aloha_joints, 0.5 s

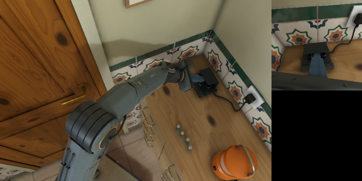R joints 2 32 97 -77 28 -69, 826 -148 76, 61 -48 -64, -70 -70 -14, 0. Torso joints 605. Camera 264 -203 991, 33 28 -90, 57 -82 -5
[0.029, 0.557, 1.690, -1.338, 0.493, -1.209, 0.00, 0.605]

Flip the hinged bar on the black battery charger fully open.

[0.050, 0.553, 1.614, -1.324, 0.491, -1.223, 0.00, 0.605]
